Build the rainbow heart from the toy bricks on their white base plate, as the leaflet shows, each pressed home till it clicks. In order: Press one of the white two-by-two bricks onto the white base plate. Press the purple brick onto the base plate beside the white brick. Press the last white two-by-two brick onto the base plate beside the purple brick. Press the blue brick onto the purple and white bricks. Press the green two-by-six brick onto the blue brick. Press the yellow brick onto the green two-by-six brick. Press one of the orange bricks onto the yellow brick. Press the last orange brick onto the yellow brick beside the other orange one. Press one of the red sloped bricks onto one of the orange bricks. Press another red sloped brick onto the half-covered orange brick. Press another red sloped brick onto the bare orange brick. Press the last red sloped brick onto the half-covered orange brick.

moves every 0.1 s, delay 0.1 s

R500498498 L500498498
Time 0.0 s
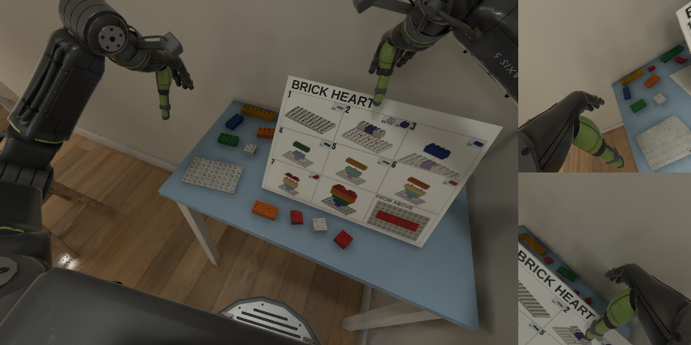C554 R566571356500600500527500596096t515488623i521606624m504606625r487607622l472604602e606552278 L456585362500600500473500404096t515512623i521394624m504394625r487393622l472396602e400580300

R500490498 L502498493
R501477499 L504499485
R501461499 L505499478
R501447498 L505499474
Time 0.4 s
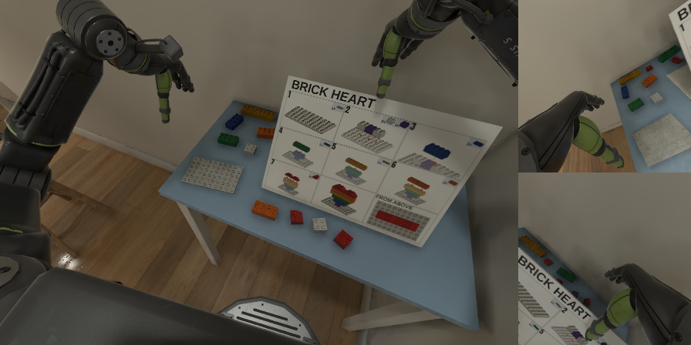C554 R566561356500600500527500596096t515488623i521606624m504606625r487607622l472604602e604546279 L457585357500600500473500404096t515512623i521394624m504394625r487393622l472396602e399580299

R500440498 L504499476
R500439498 L504499481e493496495
R501444499 L503499489e494494497
R501451499 L502499495
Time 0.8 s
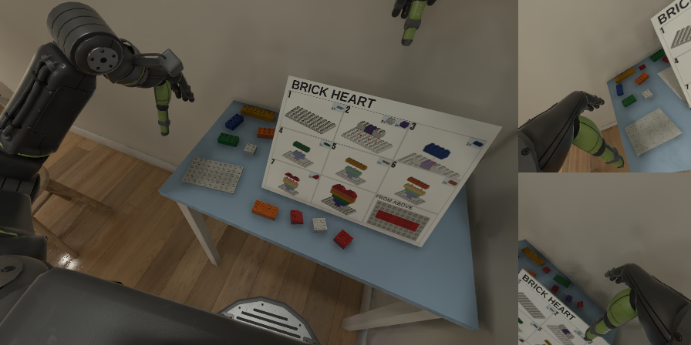C554 R566536356500600499527501596096t515488623i521606624m504606625r487607622l472604602e597530281 L458585349500600500473500404096t515512623i521394624m504394625r487393622l472396602e396579297

R501465499
R501480498 L501498499
R501491498
hold
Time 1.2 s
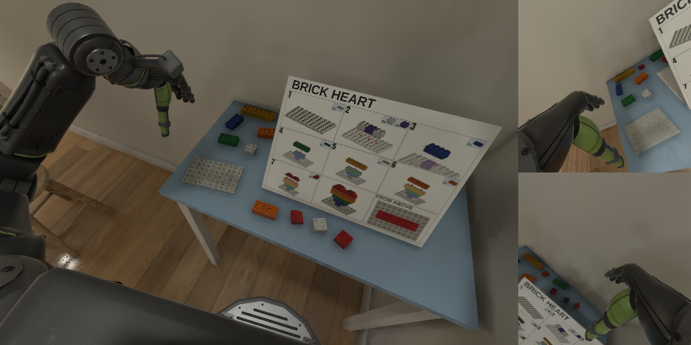C554 R566526356500600499527501596096t515488623i521606624m504606625r487607622l472604602e593523281 L458585349500600499473499404096t515512623i521394624m504394625r487393622l472396602e396579297

hold
R501499499
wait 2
L501498498
R501499498
L501498498
hold
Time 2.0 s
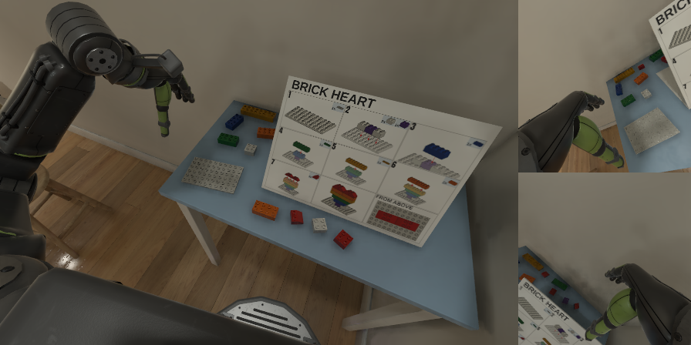C554 R566526356500600500527500596096t515488623i521606624m504606625r487607622l472604602e593523281 L458584349500600499473499404096t515512623i521394624m504394625r487393622l472396602e396579297

hold
L501497499
R501494498e499498502 L501493499e501496501
R501486498e498490502 L501487499e501488500
R501479499e499481501 L501479499e500481500
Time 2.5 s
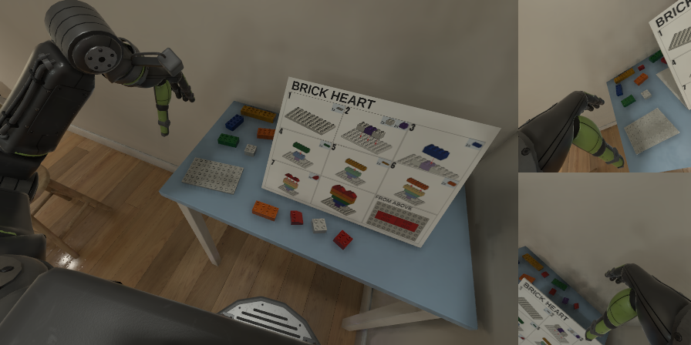C554 R566525356500600500527500596096t515488623i521606624m504606625r487607622l472604602e593523282 L459584349500600499473499404096t515512623i521394624m504394625r487393622l472396602e396579297

R501474499e498476500 L500474498e501477502
R500472498e497474500 L501472498e502477503
R500475498e498477500 L501475498e501478502
R501479498e500480500 L500478499e500479500
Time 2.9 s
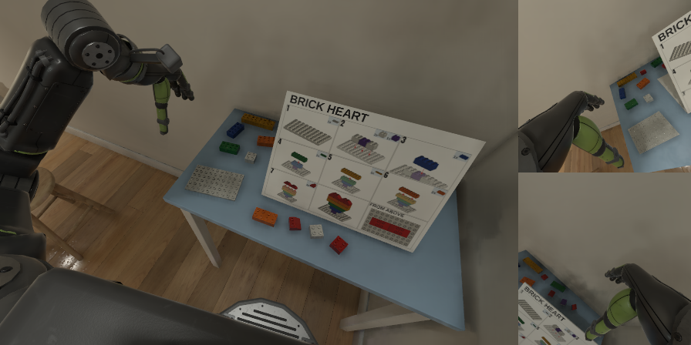C554 R566524356500600500527500596096t515488623i521606624m504606625r487607622l472604602e592522281 L459583348500600499473499404096t515512623i521394624m504394625r487393622l472396602e397578298

R501479498e500480500 L500478499e500480500
R501480498e500481501 L501479499e500480500
R501484498e502484501 L501483498e499481498
R501491498e502491501 L501491498e499489497
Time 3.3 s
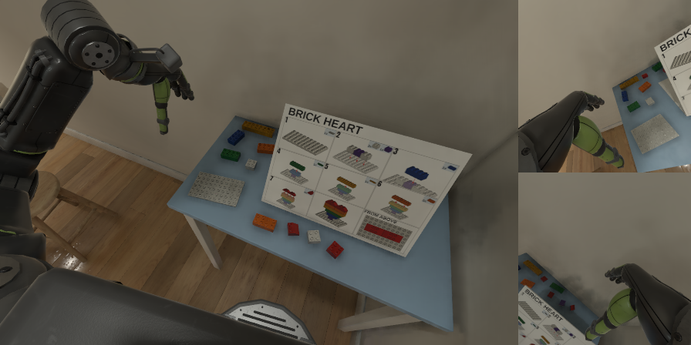C554 R566525355500600500527500596096t515488623i521606624m504606625r487607622l472604602e593523281 L459583348500600499473499404096t515512623i521394624m504394625r487393622l472396602e396579297

hold
hold
R501499498
hold
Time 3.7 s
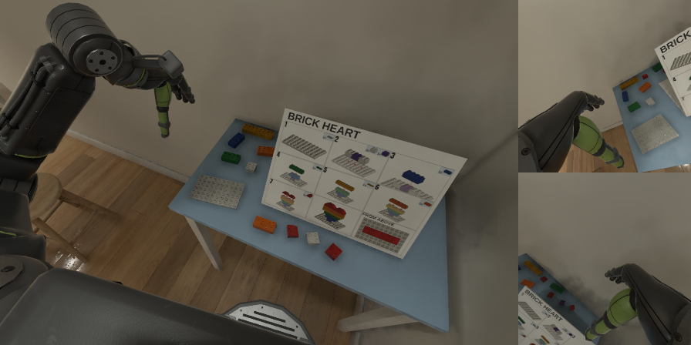C554 R566526355500600500527500596096t515488623i521606624m504606625r487607622l472604602e593524281 L459584348500600499473499404096t515512623i521394624m504394625r487393622l472396602e396579296

hold
B501502496
B502507485
B504513472
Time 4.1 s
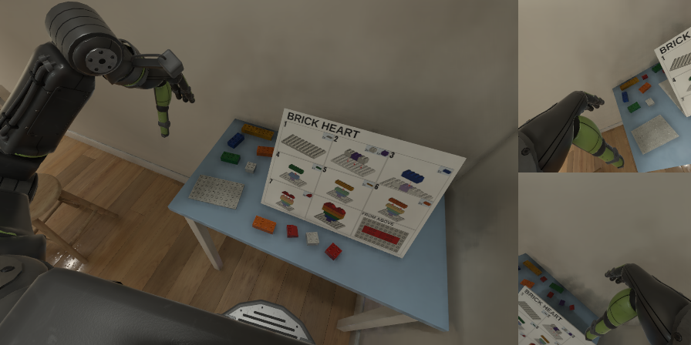C553 R566526356500600500527500596096t515488623i521606624m504606625r487607622l472604602e592524282 L458584348500600500473500404096t515512623i521394624m504394625r487393622l472396602e395579297

B507519460
B509524449
L498500501 B511528440
B512532432
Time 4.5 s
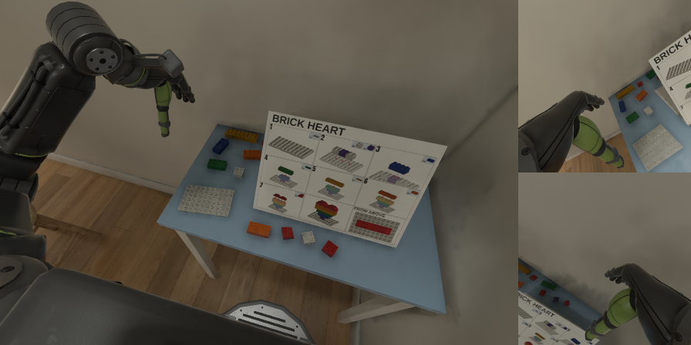C553 R566526356500600500527500596096t515488623i521606624m504606625r487607622l472604602e593524282 L459584349500600499473499404096t515512623i521394624m504394625r487393622l472396602e396579297

B513534427
B514535425
B513534427
B513533429
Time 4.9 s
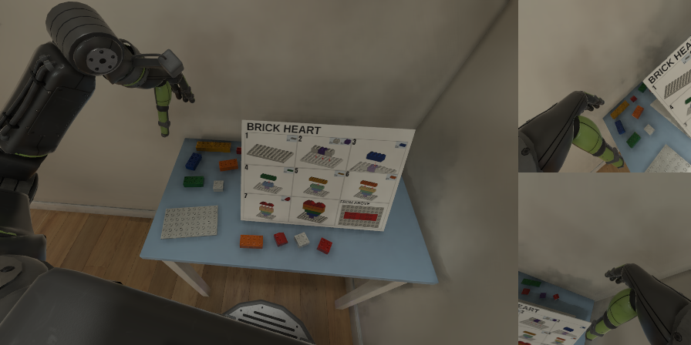C554 R566526356500600500527500596096t515488623i521606624m504606625r487607622l472604602e593524281 L459584349500600499473499404096t515512623i521394624m504394625r487393622l472396602e396579296

B512530434
B510527442
B508523451
B507518462
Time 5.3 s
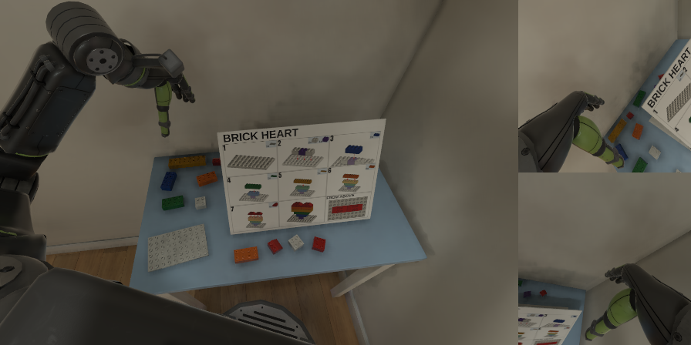C554 R567526355500600500527500596096t515488623i521606624m504606625r487607622l472604602e594524281 L459584348500600499473499404096t515512623i521394624m504394625r487393622l472396602e397579296

B504511475
B502505487
hold
hold
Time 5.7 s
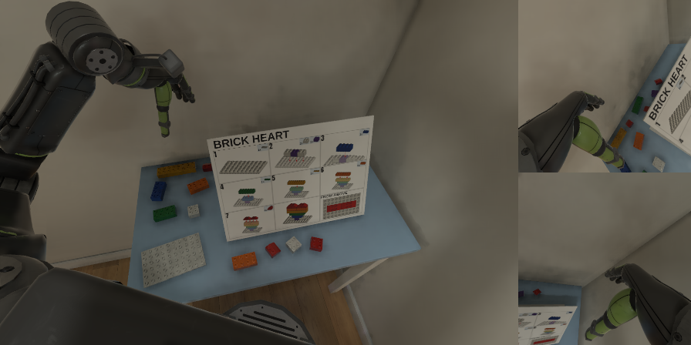C554 R567526355500600500527500596096t515488623i521606624m504606625r487607622l472604602e594524281 L459584348500600499473499404096t515512623i521394624m504394625r487393622l472396602e397579296

hold
hold
hold
hold
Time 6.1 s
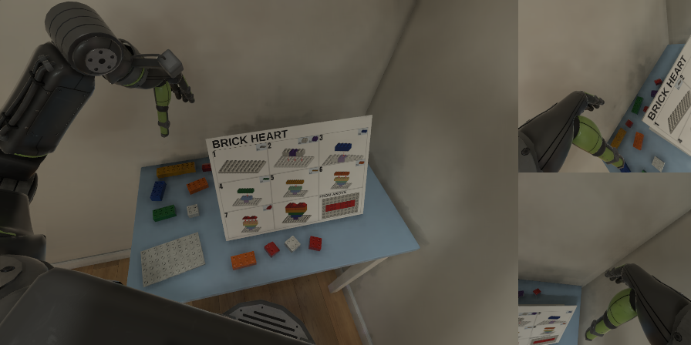C554 R566526355500600500527500596096t515488623i521606624m504606625r487607622l472604602e593524281 L458584348500600499473499404096t515512623i521394624m504394625r487393622l472396602e396579296

R502499498 Li501500500r500513502l500503502
L502498498i502500500m501500500r501546492l502524507
Li502500500m502500500r502561468l506556494
Lr502550450l507561465
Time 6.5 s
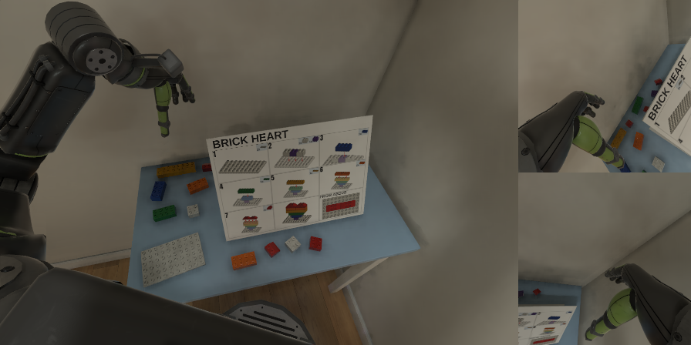C554 R566526355500600500527500596096t515488623i521606624m504606625r487607622l472604602e593524281 L459584348500600499473499404096t515512623i523395624m505394625r488439613l474424609e396579297

Lr501520456l504538454
Lr501504475l501510464
Ll500500488
L501499498t500498501i501503501m500502500r501500496l501499495
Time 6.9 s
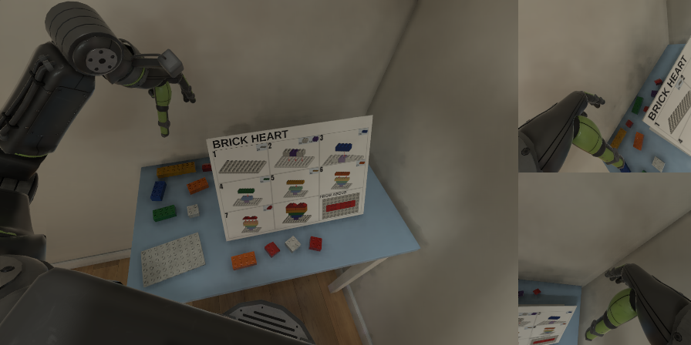C554 R566526355500600500527500596096t515488623i521606624m504606625r487607622l472604602e593524281 L459584348500600499473499404096t515512623i523394624m506394625r490460568l478462562e396579296

L500509495500504500500t500488501i501515501m500512500
L498525491500509500500r500500499
L497541486500516500500t500487501i500511500m500512500
L496551483501523500500t500488500i500510500m500512500
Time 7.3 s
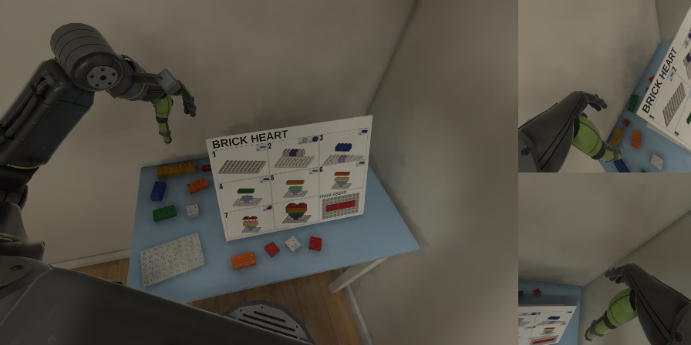C554 R566526355500600500527500596096t515488623i521606624m504606625r487607622l472604602e593524281 L458595345500600499460499408077t515500624i524409625m506406625r490460566l479461560e390581287

L495557481501529500500t500487500i500512500m500512500
L495559480501533500500t500489500i500511500m500512500
L496561480500534500500t500499500i499500500m500501500
L495562481500533500500t500488499i499505499m500506499r500500499l500500498
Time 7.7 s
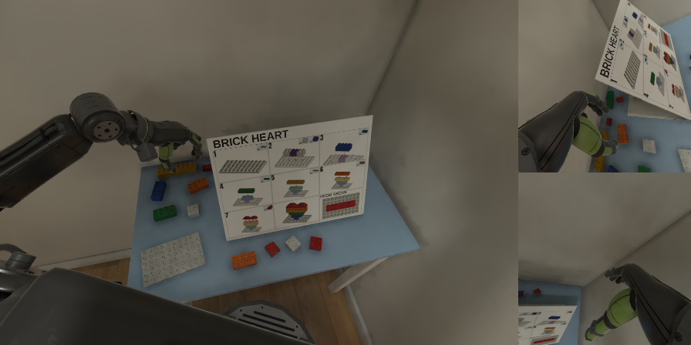C554 R567525356500600500527500596096t515488623i521606624m504606625r487607622l472604602e593524282 L456621337500600500422499437052t515487625i524421626m506419625r490460566l479461560e381580272

L495557482500529500500t500497500i500503500m500505500r500500501l500500499e503515488
L496550484501523500500t500496500m500505500r500500501
L497540486501517500500t500492499i500505500m500504500r499500500
L498530488500510500500t502476495i499512498m500510497r500500497l500499498
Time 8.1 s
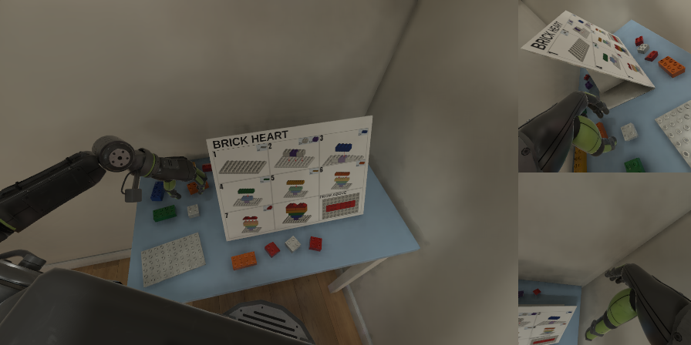C554 R567526356500600500527500596096t515488623i521606624m504606625r487607622l472604602e593524281 L453644330500600500405500469042t515481624i524425626m506424625r490460566l479461559e383586268

L499517493500504500500t500501500i500499500m501500500r500500499l500500501
Lr500500501
Li501493501m500495502
L501498499r500500501
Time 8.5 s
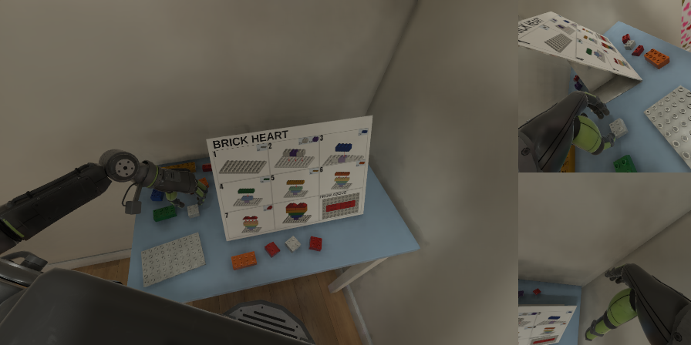C554 R567526356500600500527500596096t515488623i521606624m504606625r487607622l472604602e593524282 L453649329500600500404500472041t515480624i524424625m507424625r490460566l478461560e383588267

hold
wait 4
L500509497
L500519495501501500500
L500521496
